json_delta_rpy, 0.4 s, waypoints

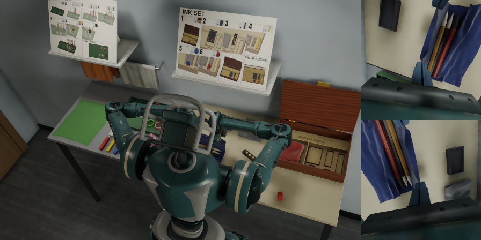R 440 37 83, 24 9 -97, 97 -4 24, 2. L 441 172 87, 24 -10 -97, -97 -1 -24, 2. Base. Camera -568 -419 1512, 56 36 -75, 39 -91 -15

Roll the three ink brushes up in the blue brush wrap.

{"right": {"position": {"x": 2.7, "y": 0.2, "z": 4.1}, "rotation": {"roll": 0.0, "pitch": 1.9, "yaw": 0.1}, "grip": 0.00}, "left": {"position": {"x": 3.1, "y": 0.2, "z": 4.1}, "rotation": {"roll": -0.2, "pitch": 1.8, "yaw": -0.4}, "grip": 0.00}, "base": {"forward": 0.1, "left": 0.0, "turn_left": 0.0}}
